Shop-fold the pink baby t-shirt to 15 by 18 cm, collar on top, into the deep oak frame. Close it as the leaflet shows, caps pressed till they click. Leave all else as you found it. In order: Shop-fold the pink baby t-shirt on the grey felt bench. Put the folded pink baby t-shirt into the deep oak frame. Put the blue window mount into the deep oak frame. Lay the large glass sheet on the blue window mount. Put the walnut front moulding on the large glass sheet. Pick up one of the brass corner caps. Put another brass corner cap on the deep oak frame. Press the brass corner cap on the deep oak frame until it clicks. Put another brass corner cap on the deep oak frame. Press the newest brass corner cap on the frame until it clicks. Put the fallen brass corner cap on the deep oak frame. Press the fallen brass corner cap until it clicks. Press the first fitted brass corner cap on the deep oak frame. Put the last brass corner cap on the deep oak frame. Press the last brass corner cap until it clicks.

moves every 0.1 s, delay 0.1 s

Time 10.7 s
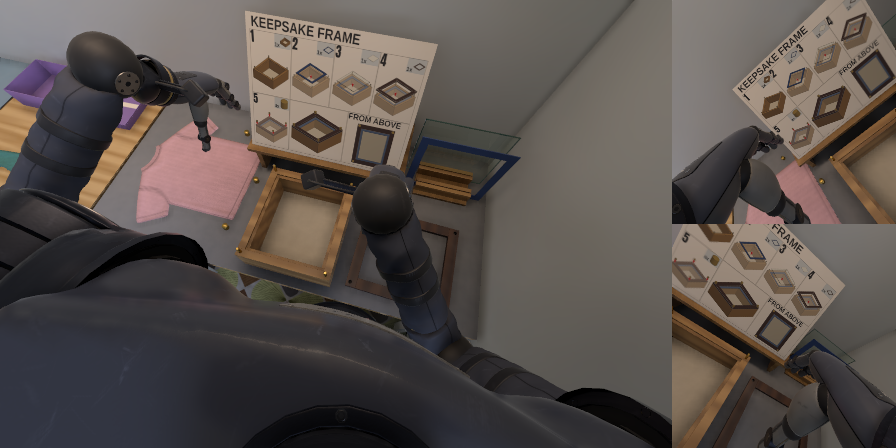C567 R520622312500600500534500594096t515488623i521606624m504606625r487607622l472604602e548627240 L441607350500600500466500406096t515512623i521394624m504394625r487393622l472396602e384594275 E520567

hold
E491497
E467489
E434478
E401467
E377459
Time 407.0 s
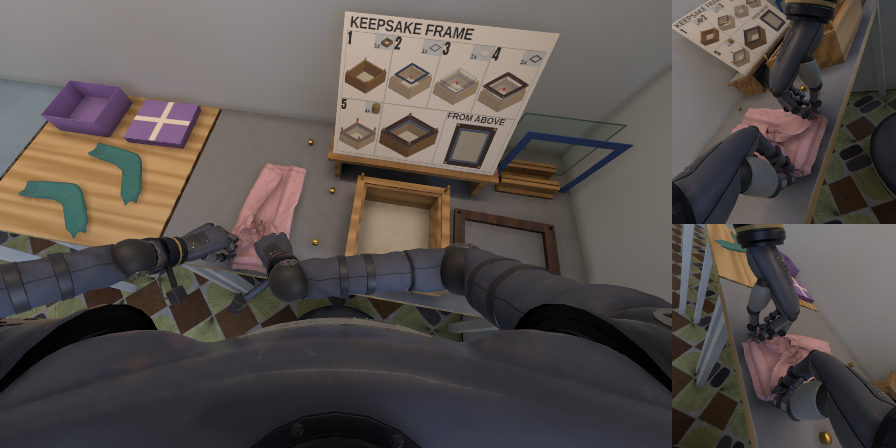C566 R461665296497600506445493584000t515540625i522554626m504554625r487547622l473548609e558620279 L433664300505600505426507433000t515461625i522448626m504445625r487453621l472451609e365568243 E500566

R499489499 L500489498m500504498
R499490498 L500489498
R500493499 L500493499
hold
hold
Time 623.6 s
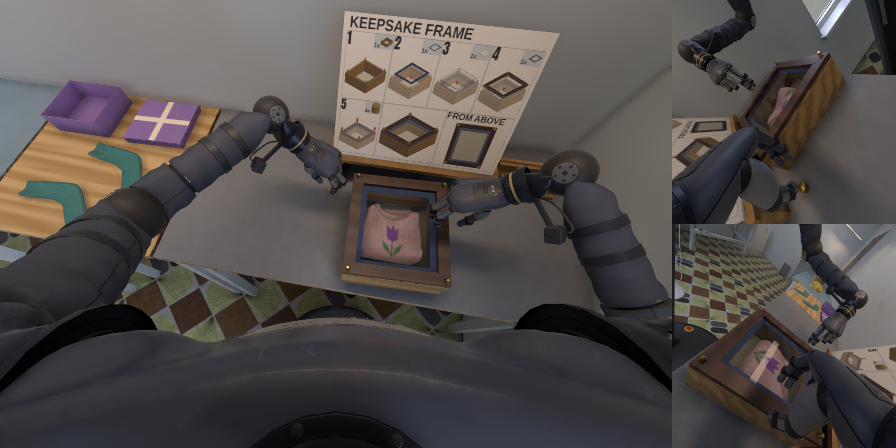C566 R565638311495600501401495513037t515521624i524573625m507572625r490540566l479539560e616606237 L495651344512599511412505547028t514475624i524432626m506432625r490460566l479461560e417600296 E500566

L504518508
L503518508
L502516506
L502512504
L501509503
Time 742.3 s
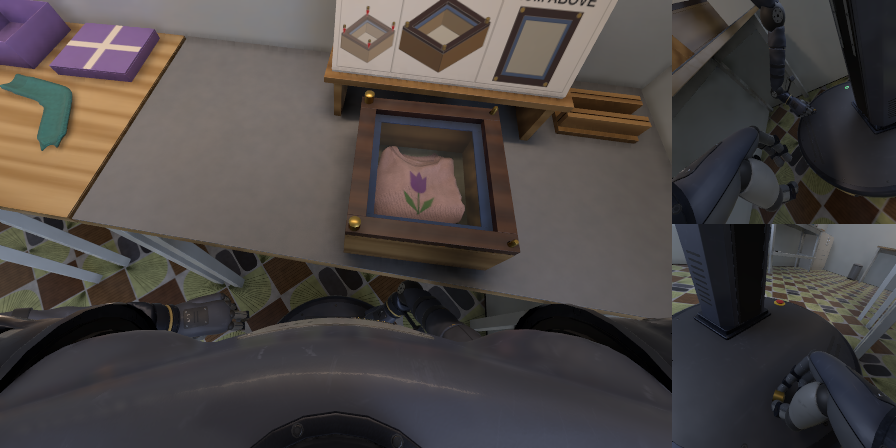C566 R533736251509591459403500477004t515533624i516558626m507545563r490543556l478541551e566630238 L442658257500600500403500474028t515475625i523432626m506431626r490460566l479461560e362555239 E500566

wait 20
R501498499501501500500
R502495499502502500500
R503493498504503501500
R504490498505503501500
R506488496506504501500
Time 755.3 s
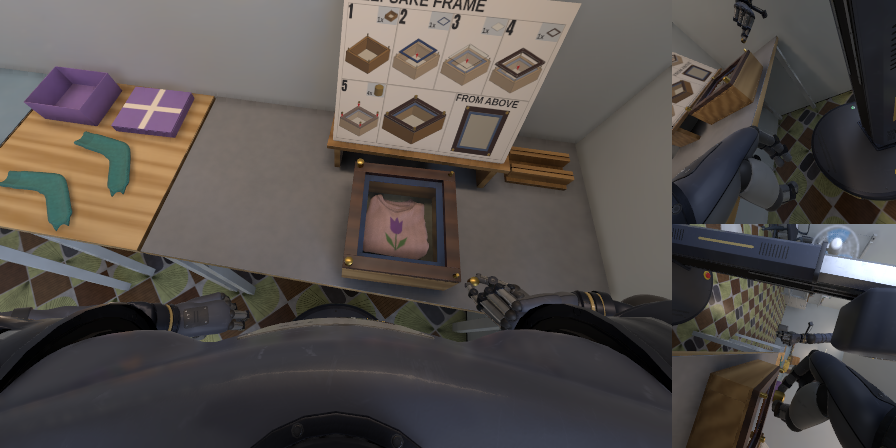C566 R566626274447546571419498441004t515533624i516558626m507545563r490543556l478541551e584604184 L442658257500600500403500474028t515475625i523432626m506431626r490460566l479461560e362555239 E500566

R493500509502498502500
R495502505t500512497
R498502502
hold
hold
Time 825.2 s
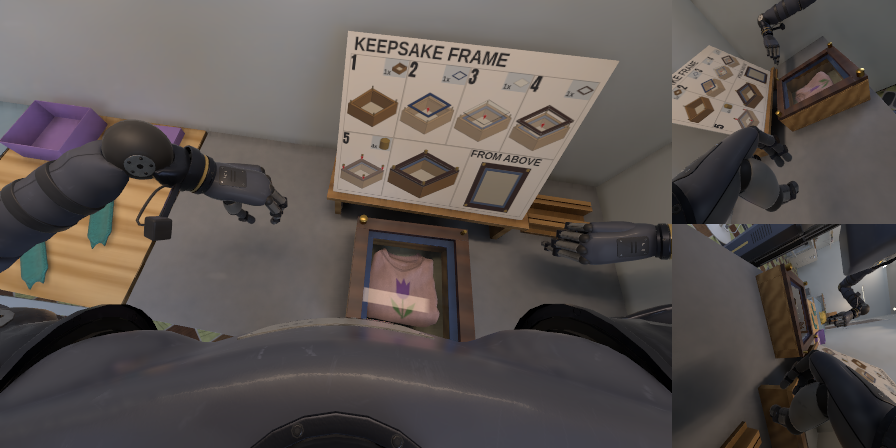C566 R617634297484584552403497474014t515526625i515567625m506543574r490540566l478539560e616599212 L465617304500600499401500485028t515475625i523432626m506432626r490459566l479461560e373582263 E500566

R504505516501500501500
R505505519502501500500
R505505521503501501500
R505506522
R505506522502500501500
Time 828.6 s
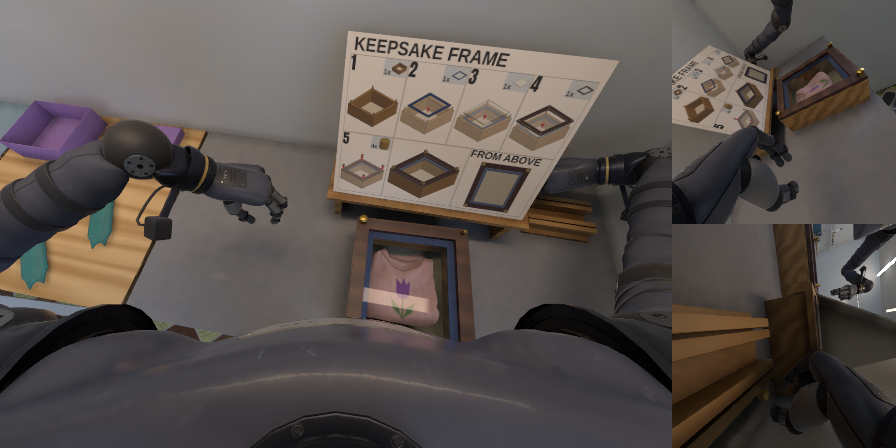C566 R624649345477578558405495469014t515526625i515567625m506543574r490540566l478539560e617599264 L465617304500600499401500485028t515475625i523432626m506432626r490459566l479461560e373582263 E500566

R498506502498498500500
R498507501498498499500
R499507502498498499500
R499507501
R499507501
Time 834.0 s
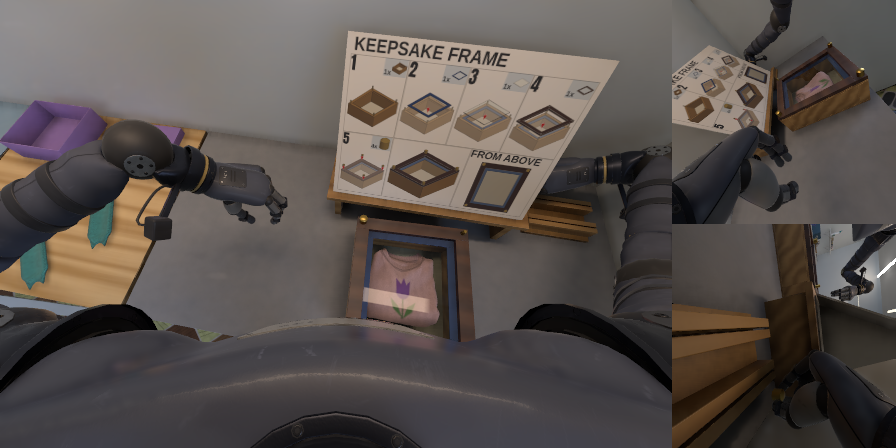C566 R624649344477579556405495468003t514534625i516561625m507544568r491541560l479540555e617598264 L465617304500600499401500485028t515475625i523432626m506432626r490459566l479461560e373582263 E500566

R499490481501503500500e508502470
R499491479e506502471
R498492479500502500500
R498493480
R498492480500501501500
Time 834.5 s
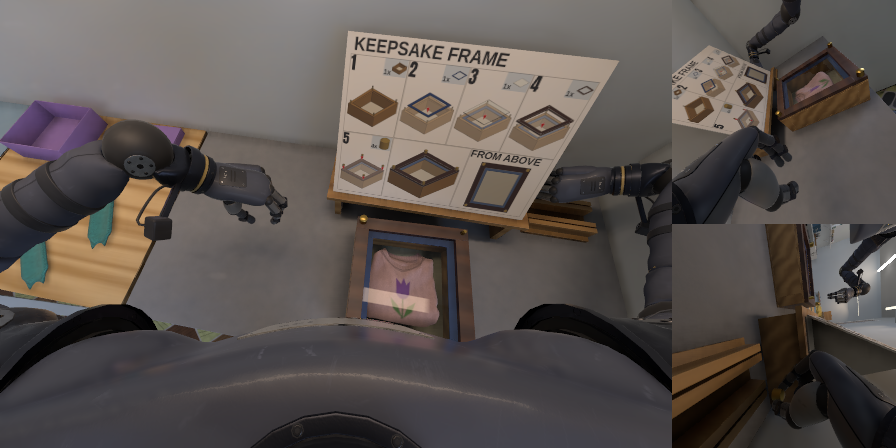C566 R624643335480579558404495473003t514534625i516561625m507544568r491541560l479540555e620600248 L465617304500600499401500485028t515475625i523432626m506432626r490459566l479461560e373582263 E500566

R498492480500502501500
R498492480
R497492479500501500500
R497493479500501500500
R497494478499501500500
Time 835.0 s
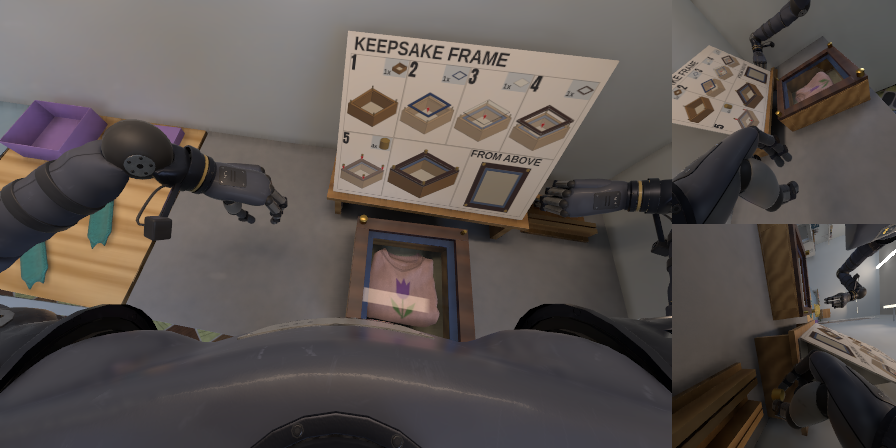C566 R623639324481578559403495475003t514534625i516561625m507544568r491541560l479540555e621600235 L465617304500600499401500485028t515475625i523432626m506432626r490459566l479461560e373582263 E500566

R496494478499501500500
R495494478
R495494479499501500500
R494494480
R493495481
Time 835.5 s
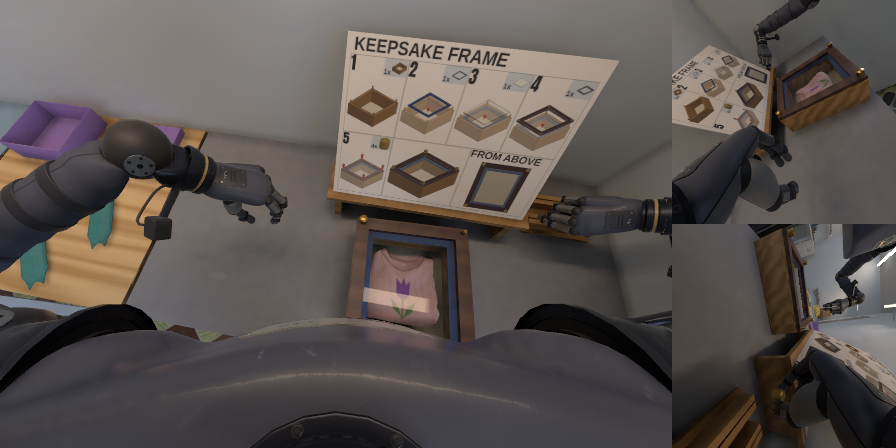C566 R620636312483579559403495478003t514534625i516561625m507544568r491541560l479540555e619600223 L465617304500600499401500485028t515475625i523432626m506432626r490459566l479461560e373582263 E500566

R492495482499500500500
R491494483499501500500
R489494485
R488494486499501501500
R488494487e495498485
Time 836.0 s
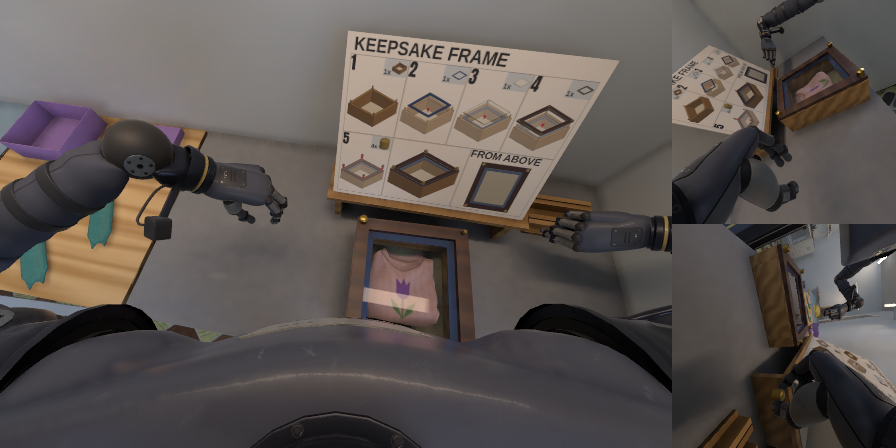C566 R616633302484580558402495479003t514534625i516561625m507544568r491541560l479540555e615601213 L465617304500600499401500485028t515475625i523432626m506432626r490459566l479461560e373582263 E500566

R487494489499501500500
R486495490
R484495491
R484494492500501500500
R483494494
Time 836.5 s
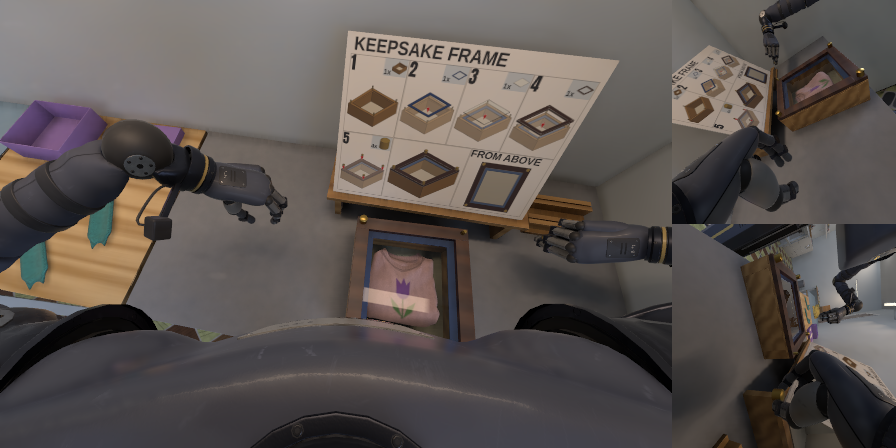C566 R608630296484581557402495480003t514534625i516561625m507544568r491541560l479540555e611601206 L465617304500600499401500485028t515475625i523432626m506432626r490459566l479461560e373582263 E500566

R481495495
R480496497
R480496499499501501500
R480496501
R479496502500501500500
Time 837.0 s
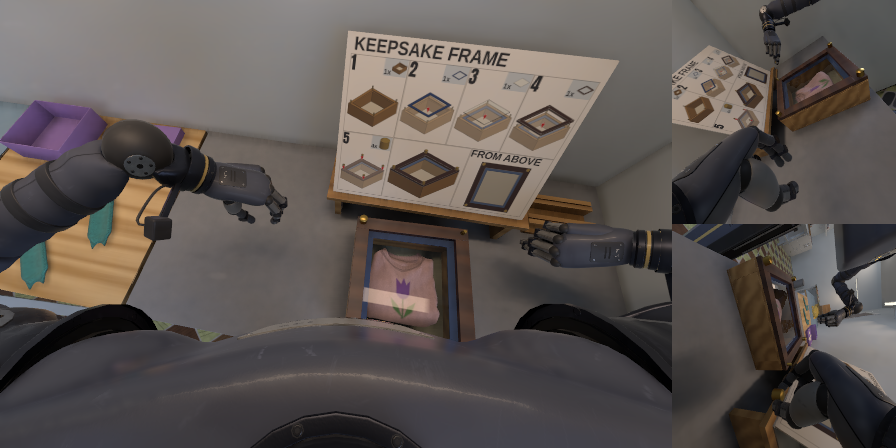C566 R598627294485581557402495482003t514534625i516561625m507544568r491541560l479540555e608602202 L465617304500600499401500485028t515475625i523432626m506432626r490459566l479461560e373582263 E500566

R478497503
R478497504
R478497504
R478497503500501500500
R478497503
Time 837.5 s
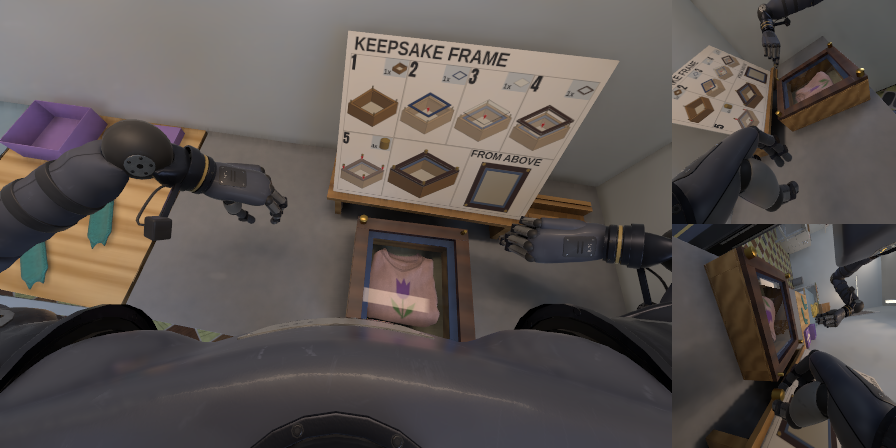C566 R587625296486581557402495483003t514534625i516561625m507544568r491541560l479540555e605604202 L465617304500600499401500485028t515475625i523432626m506432626r490459566l479461560e374582263 E500566

R478498505500501501500
R479500507
R480502509
R483502509
R487502508
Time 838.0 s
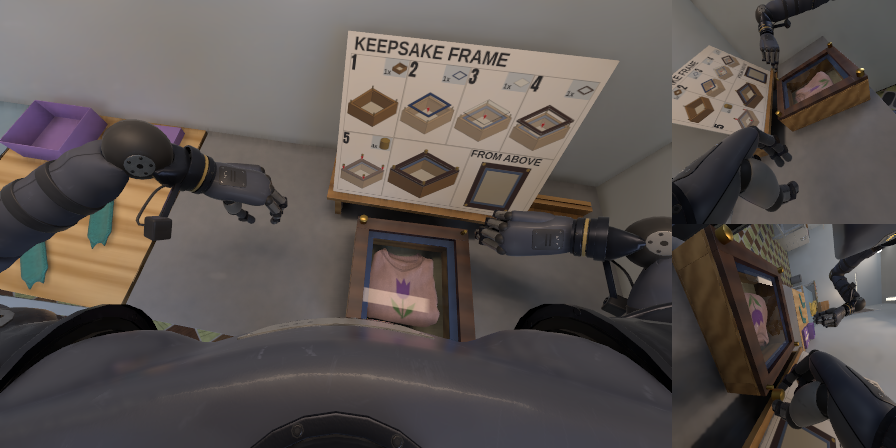C566 R575625299486581557401494485003t514534625i516561625m507544568r491541560l479540555e604606204 L465617304500600499401500485028t515475625i523432626m506432626r490459566l479461560e374582263 E500566

R491501505m500500499r499501499l500501499
R494501503t501505499
hold
hold
hold
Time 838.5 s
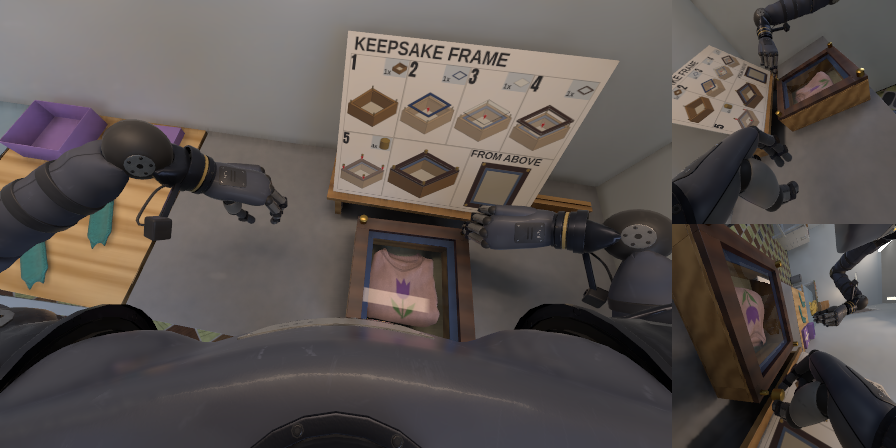C566 R571626302486581557401494485004t515534625i516561625m507544567r490542559l478541554e604608207 L465617304500600499401500485028t515475625i523432626m506432626r490459566l479461560e374582263 E500566

R499500500
R499501500500500499500
R499502500
R499503500
R499503500500500499500
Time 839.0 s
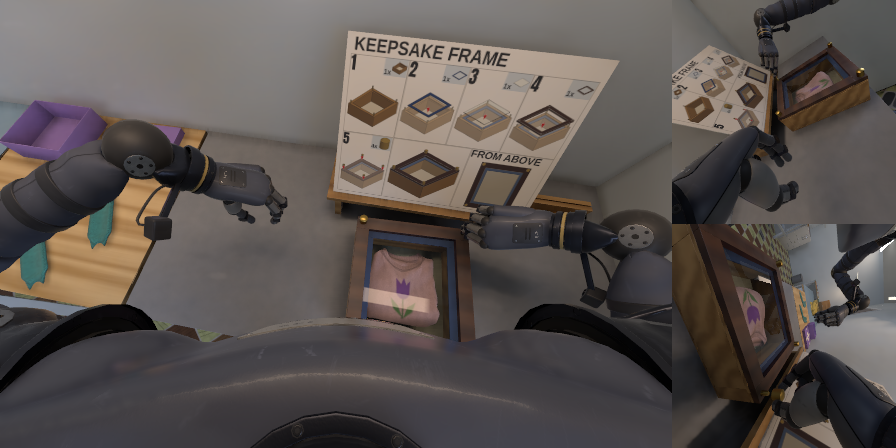C566 R570626302487581557401495484004t515534625i516561625m507544567r490542559l478541554e604608207 L465617304500600499401500485028t515475625i523432626m506432626r490459566l479461560e374582263 E500566

R499503501
R499503501
hold
R500501500499500499500
R500501499
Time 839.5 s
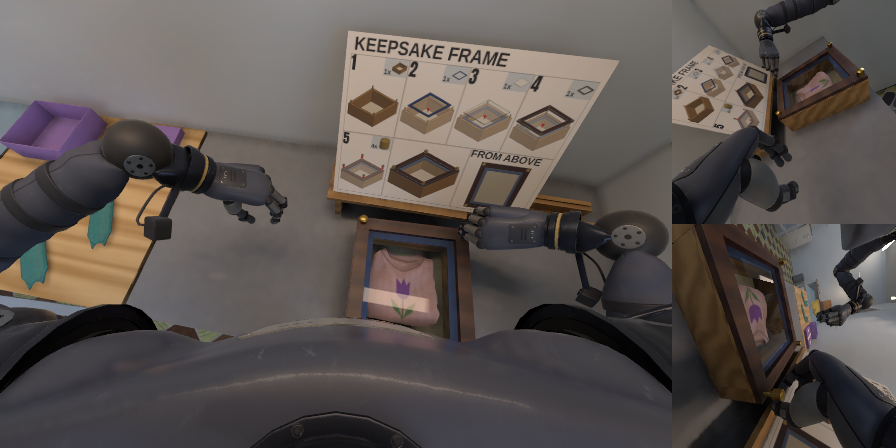C566 R570628302488581557401496485004t515534625i516561625m507544567r490542559l478541554e604608207 L465617304500600499401500485028t515475625i523432626m506432626r490459566l479461560e373582263 E500566

hold
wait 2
R500501500
R500502500
R500502500
R500502500
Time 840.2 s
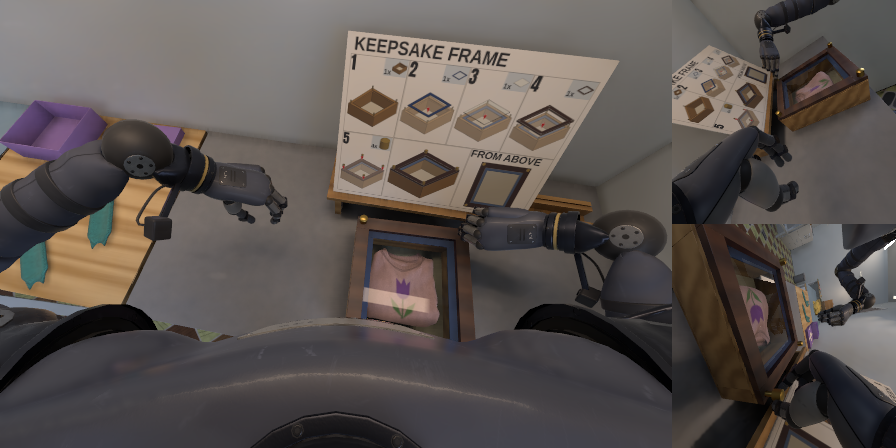C566 R570629302488582556401497484004t515534625i516561625m507544567r490542559l478541554e604608207 L465617304500600499401500485028t515475625i523432626m506432626r490459566l479461560e373582263 E500566

R500502500
R500502500
hold
R499501500
R499501500
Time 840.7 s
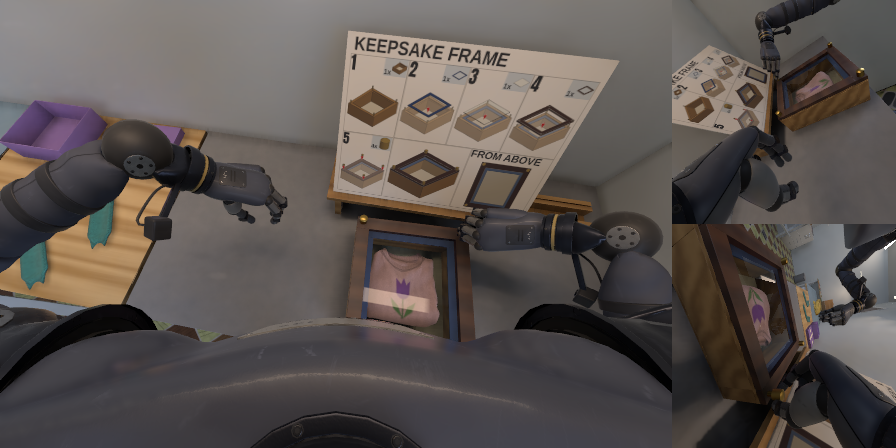C566 R570630302488582556401497485004t515534625i516561625m507544567r490542559l478541554e604608207 L465617304500600499401500485028t515475625i523432626m506432626r490459566l479461560e373582263 E500566

hold
hold
R500501500
R500502500
R500502499
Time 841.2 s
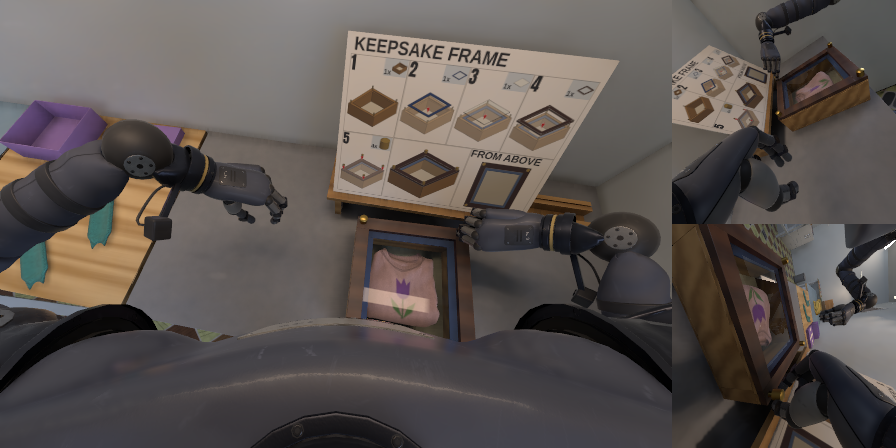C566 R570630302488582556401497485004t515534625i516561625m507544567r490542559l478541554e604608207 L465617304500600499401500485028t515475625i523432626m506432626r490459566l479461560e373582263 E500566

R500502499
R500502500
R500502500
hold
hold
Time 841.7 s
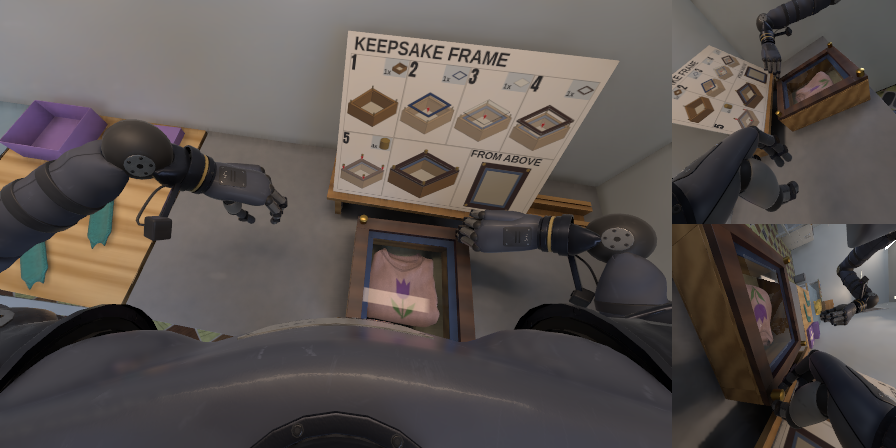C566 R570631302488582556401497484004t515534625i516561625m507544567r490542559l478541554e603608206 L465617304500600499401500485028t515475625i523432626m506432626r490459566l479461560e373582263 E500566

hold
R500500500t500503499i500497499
Rt500501500i500499500
Rt500498500i500502500
Rt500497500i500503500
Rt500496500i500504500
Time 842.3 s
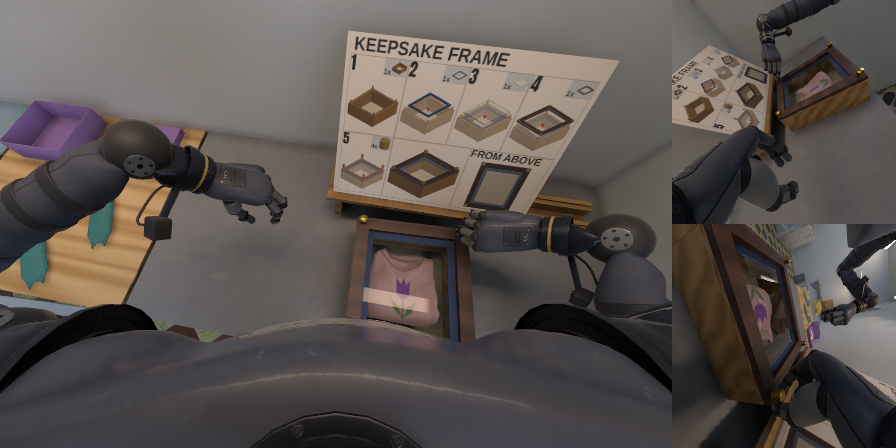C566 R570631302488582556401497485005t514532625i516561626m507544567r490542559l478541554e603608206 L465617304500600499401500485028t515475625i523432626m506432626r490459566l479461560e373582263 E500566

Rt500493500i499506500m500500502r500500502l500499501
Rm500499503r500498503
Rm500498504r500498503l500500503
Rm500499504r500498503
Rt501500500r500500502l500500503
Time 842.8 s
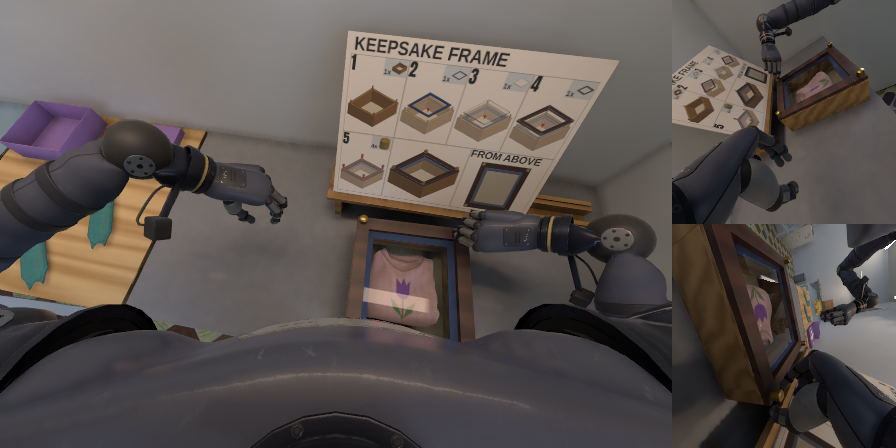C566 R570631302488582556401497485015t514525625i515568626m507543570r490540562l478540555e603608206 L465617304500600499401500485028t515475625i523432626m506432626r490459566l479461560e373582263 E500566

Rr500500502
Rm500501502r500500502
Rr500500502
Rl501499501
Rr500501501
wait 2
R500496500
R500492500
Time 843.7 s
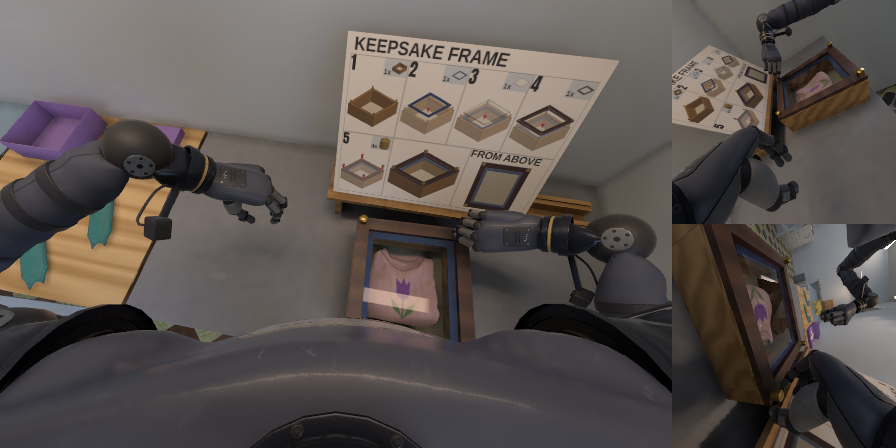C566 R570631302488582556401497485016t515525625i515569626m507543574r490540566l479539559e603608206 L465617304500600499401500485028t515475625i523432626m506432626r490459566l479461560e373582263 E500566

R500490500499500500500
R500490500497501499500
R500491500495501499500
R500493500493501499500
R500494500492501499500
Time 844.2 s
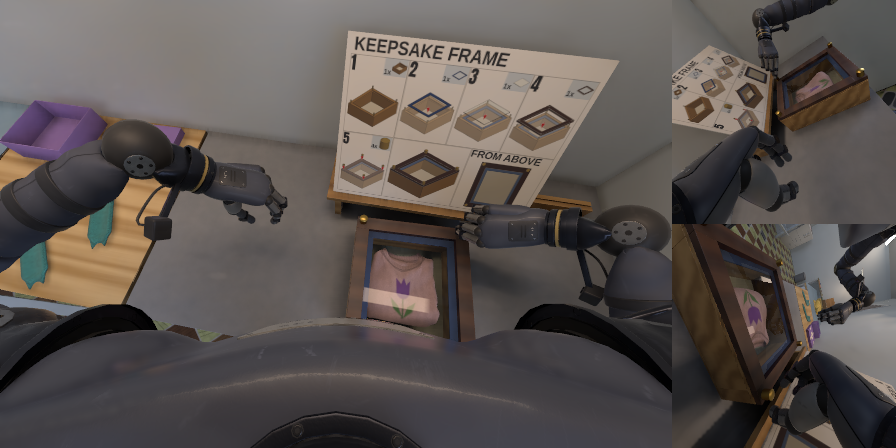C566 R570627302490584553401497486016t515525625i515569626m507543574r490540566l479539559e607607209 L465617304500600499401500485028t515475625i523432626m506432626r490459566l479461560e374582263 E500566

R500493500492501498500
R500494500492501498500
R500496501492502499500
R500497501493502499500
R500497500494501499500
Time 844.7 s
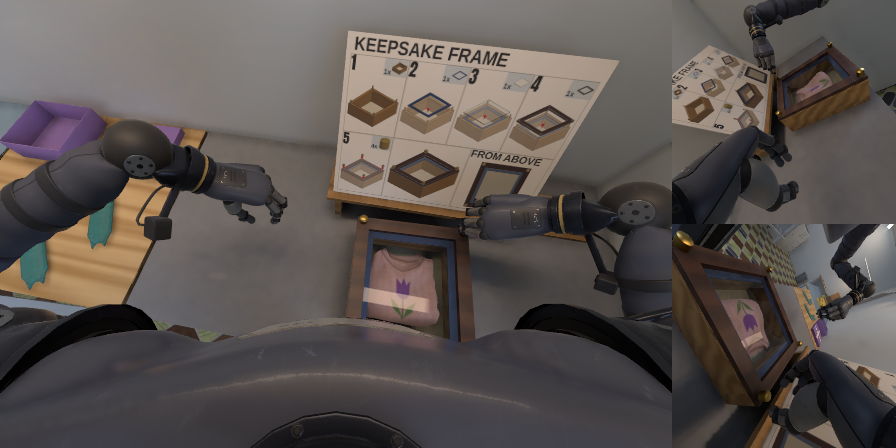C566 R570624302493591540401498489016t515525625i515569626m507543574r490540566l479539559e613604217 L465617304500600499401500485028t515475625i523432626m506432626r490459566l479461560e373582263 E500566

R500498500496500499500
R500499500498500500500
R500500500499500500500
R500500500
hold
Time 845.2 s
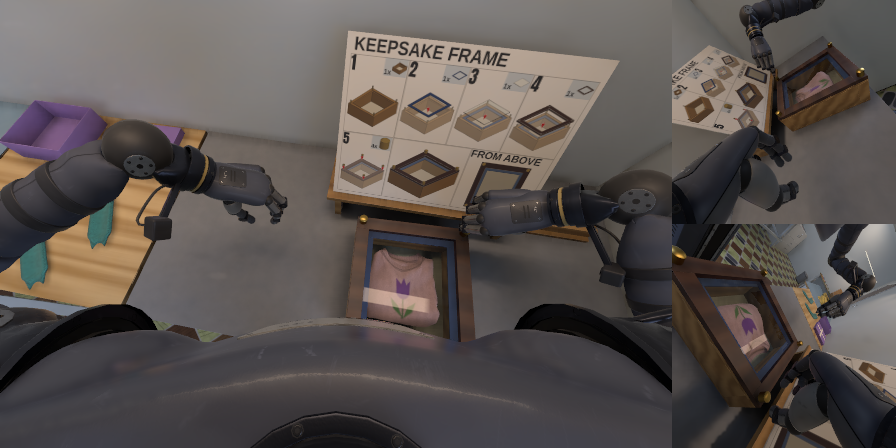C566 R570623301495594534401498490016t515525625i515569626m507543574r490540566l479539559e616603220 L465617304500600499401500485028t515475625i523432626m506432626r490459566l479461560e373582263 E500566

hold
Rt500499500i500502500m499500501
Rt500491501i500511502m499501510
Rt500478501i503522502m498513534
Rt500472500i506530499m498544548
Rt500472497i508525497m499558539
Rt500482497i506515497m502543517
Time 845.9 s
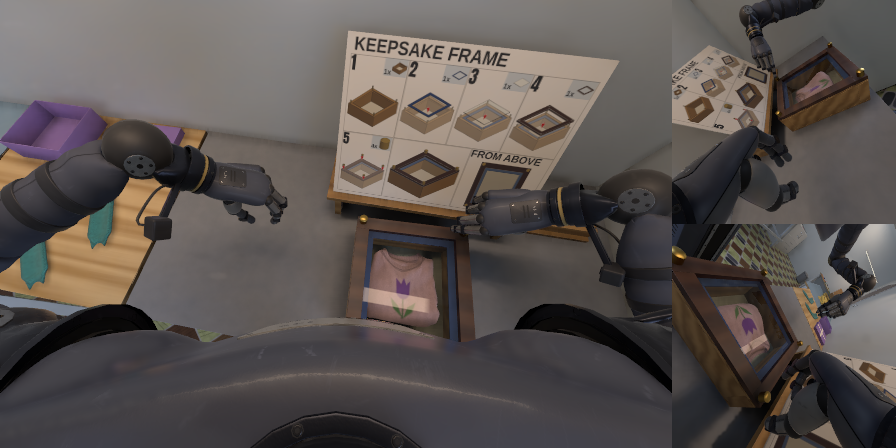C566 R570623301495594534401498490052t515506626i518590627m505556609r490540566l479539559e616603220 L465617304500600499401500485028t515475625i523432626m506432626r490459566l479461560e373582263 E500566

Rm502524501
Rm502511499
hold
R500500500499500500500t500504501i500495501m500495500
Rm500495500
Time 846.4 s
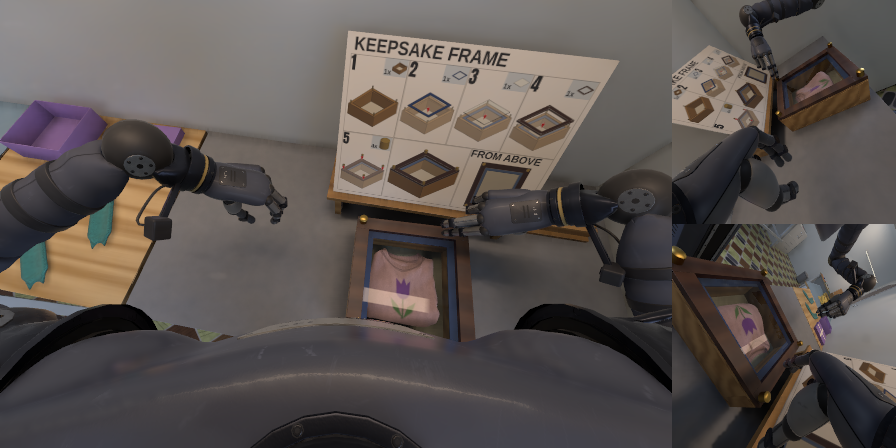C566 R570623301495594534401498490096t515488623i524605624m507606625r490540566l479539559e616603220 L465617304500600499401500485028t515475625i523432626m506432626r490459566l479461560e373582263 E500566

R500500500498500499500t500507501i500494500m500495500
R500500500497500499500t500506500i500495500m500495500
R500500501496500499500t500505500i500496500m500495500
R500500501495501500500t500505500i500495500m500495500
R500500501495501500500t500506500i500495500m500495500
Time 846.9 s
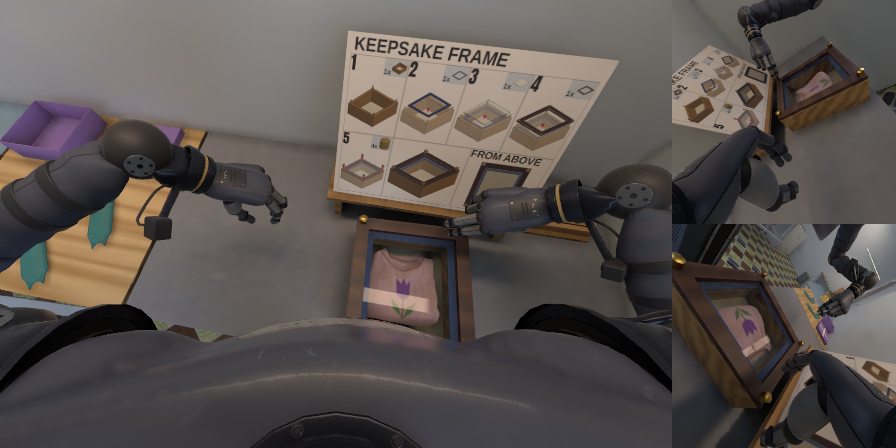C566 R570624301496595529401499490084t515497624i523596625m506597625r490540566l479539559e617602223 L465617304500600499401500485028t515475625i523432626m506432626r490459566l479461560e373582263 E500566

R500501501495500499500t500506500i500495500m500495500
R500501501495500499500t500505500i500495500m500495500
R500500501495500499500t500506500i500495500m500495500
R500500501495500500500t500505500i500495500m500495500
R500501501495500500500t500505500i500495500m500495500
